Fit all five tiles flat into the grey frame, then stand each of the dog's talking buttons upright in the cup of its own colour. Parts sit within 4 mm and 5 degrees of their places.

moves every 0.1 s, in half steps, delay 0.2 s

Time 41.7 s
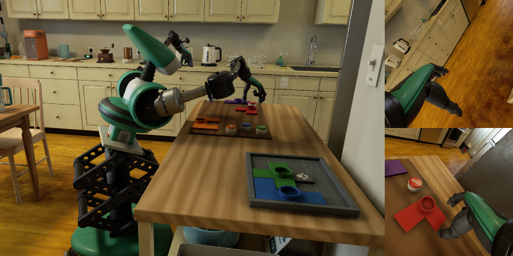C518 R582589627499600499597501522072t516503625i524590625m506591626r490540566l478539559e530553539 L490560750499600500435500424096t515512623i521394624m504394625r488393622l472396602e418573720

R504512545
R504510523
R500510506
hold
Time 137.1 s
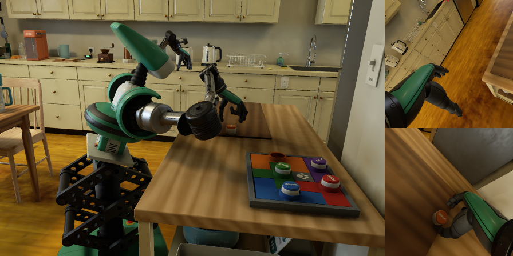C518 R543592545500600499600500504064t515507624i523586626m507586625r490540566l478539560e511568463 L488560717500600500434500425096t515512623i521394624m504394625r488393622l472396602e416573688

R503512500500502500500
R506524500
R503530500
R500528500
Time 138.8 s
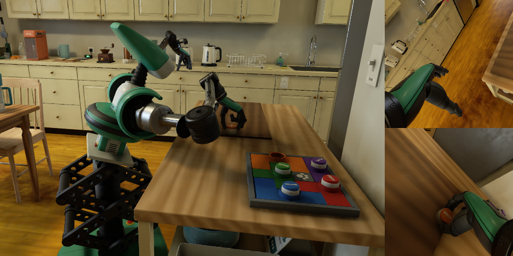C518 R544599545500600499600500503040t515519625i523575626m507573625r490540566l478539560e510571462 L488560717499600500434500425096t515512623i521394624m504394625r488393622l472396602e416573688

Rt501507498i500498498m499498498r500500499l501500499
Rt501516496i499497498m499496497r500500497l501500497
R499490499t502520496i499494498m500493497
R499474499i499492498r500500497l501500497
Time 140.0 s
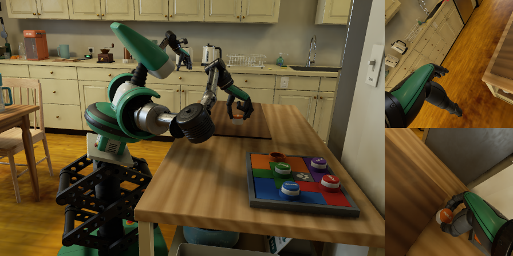C518 R551584529500600500600500503036t515520624i524571625m506571625r490540558l478540553e501569454 L488560717500600500434500425096t515512623i521394624m504394625r488393622l472396602e416573688

R539500402
R539500402
R539500402r500502499
R539500402
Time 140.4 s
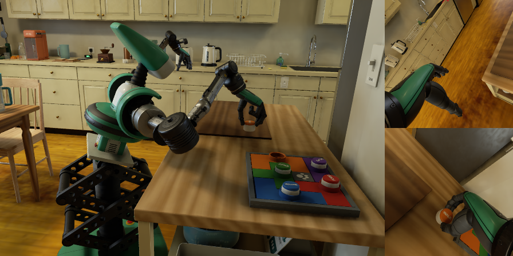C518 R559584508500600500600500503036t515520624i524571625m506571625r490541556l478541551e489574446 L488560717500600500434500425096t515512623i521394624m504394625r488393622l472396602e416573688

R539498402
R539500402
R538502407
R534506414
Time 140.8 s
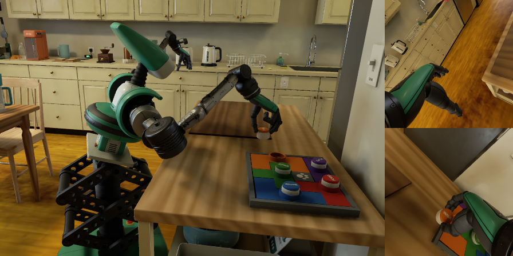C518 R567584488500600499600500503036t515520624i524571625m506571625r490543556l478541551e482575442 L488560717500600500434500425096t515512623i521394624m504394625r488393622l472396602e416573688

R527514432
R518520454
R509520476e494510495
R503516491
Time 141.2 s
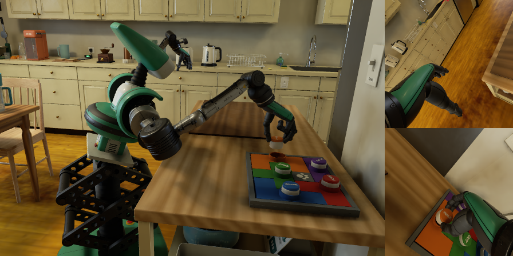C518 R573587473500600499600500503036t515520624i524571625m506571625r490543556l478541551e479576441 L488560717500600500434500425096t515512623i521394624m504394625r488393622l472396602e416573688

R500508500
hold
R499500501
hold
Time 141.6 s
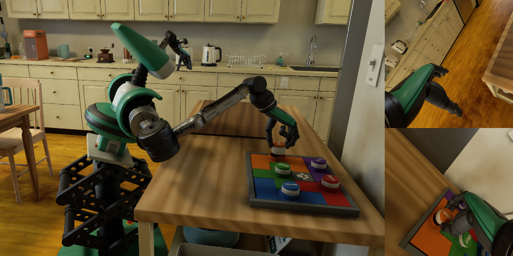C518 R574590472501600499600499503036t515520624i524571625m506571625r490543556l478541551e479577441 L488560717499600500434500425096t515512623i521394624m504394625r488393622l472396602e416573688

hold
hold
R500504500503500503500
R501508501503500506500
R501514501
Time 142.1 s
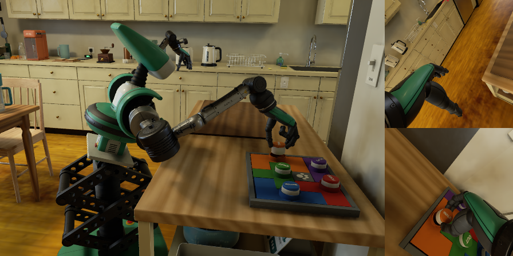C518 R574590472500600499600500503036t515520624i524571625m506571625r490543556l478541551e479577441 L488560717499600500434500425096t515512623i521394624m504394625r488393622l472396602e416573688

R500518500
R499520499
R500518500
R500514500
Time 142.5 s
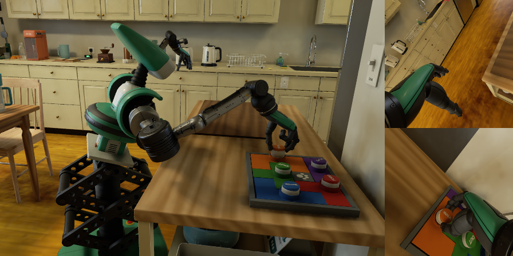C518 R574594472498600500600502503036t515520624i524571625m506571625r490543556l478541551e478577441 L488560717499600500434500425096t515512623i521394624m504394625r488393622l472396602e416573688

R500510497
R499506499
hold
hold
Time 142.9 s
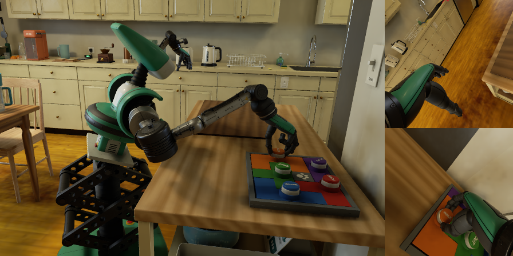C518 R574596472498600500600502503036t515520624i524572625m506571625r490543556l478541551e477577441 L488560717500600500434500425096t515512623i521394624m504394625r488393622l472396602e416573688

hold
Rt500509498i499495499m500496499
R500500500t500501500i500500501m500499500
Rt500499500i500501500m500501500
R500496500t500499500i500502500m500502500
R500490500t500498500i500502500m500502500
R500482500t500498500i500503500m500503500
R499470499t500493500i500508500m500509500r500499504l500500502
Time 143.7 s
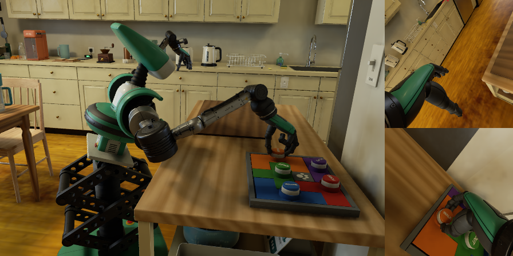C518 R574595472498600500600502503041t515518624i524574626m506573625r490543556l478541551e478577441 L488560717499600500434500425096t515512623i521394624m504394625r488393622l472396602e416573688

R499456499t500488500i500513500m500514500l500499503
R496438502t500486500i500515500m500516500r500498507l501498506
R492422503
R479410508r499500503l500500503
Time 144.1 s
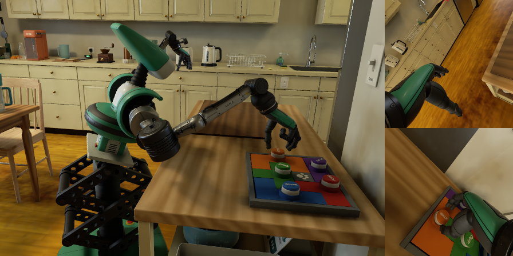C518 R574590472498600500600502503055t515511624i524582626m506581625r490542559l478541553e480576441 L488560717500600500434500425096t515512623i521394624m504394625r488393622l472396602e416573688

R461410513r500500502l500500502
R437432521r500500502l500500502
R419458526
R416480526r500500502
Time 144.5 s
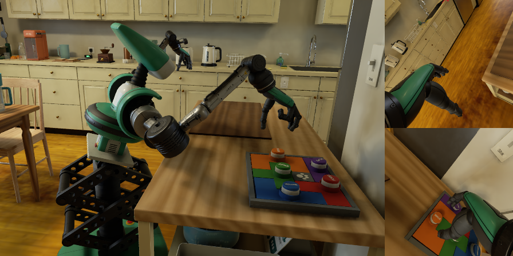C518 R568570474499600501600501503076t515501624i524592626m506592625r490541564l478540558e485574443 L489560717499600500434500425096t515512623i521394624m504394625r488393622l472396602e416573688

R426494524
R444500519
R459502514
R478502506
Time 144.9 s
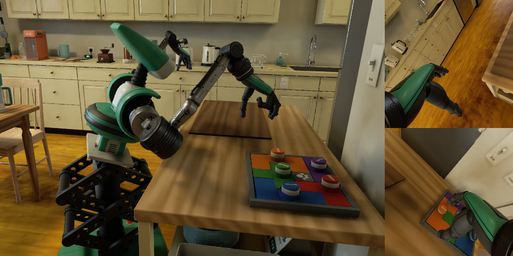C518 R553567479499600500600501503076t515501624i524592626m506592625r490541566l478540559e479575441 L488560717499600500434500425096t515512623i521394624m504394625r488393622l472396602e416573688

hold
hold
R500500500
hold
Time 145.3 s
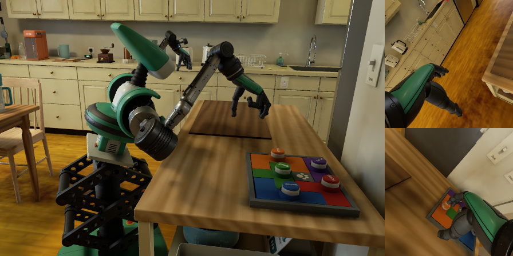C518 R548567481498600500600502503076t515501624i524592626m506592625r490541566l478540559e477576440 L488560717499600500434500425096t515512623i521394624m504394625r488393622l472396602e416573688

hold
hold
hold
hold
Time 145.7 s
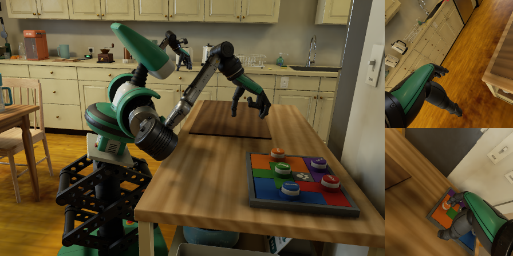C518 R548567481498600500600502503076t515501624i524592626m506592625r490541566l478540559e477576441 L488560717500600500434500425096t515512623i521394624m504394625r488393622l472396602e416573688

hold
hold
hold
hold
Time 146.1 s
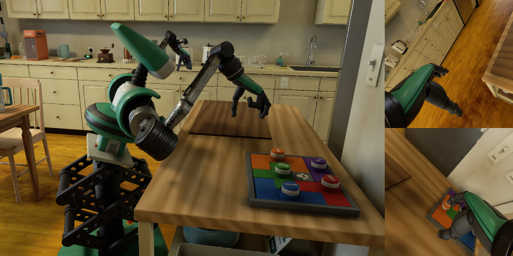C518 R548567481498600500600502503076t515501624i524592626m506592625r490541566l478540559e477576441 L488560717499600500434500425096t515512623i521394624m504394625r488393622l472396602e416573688

done
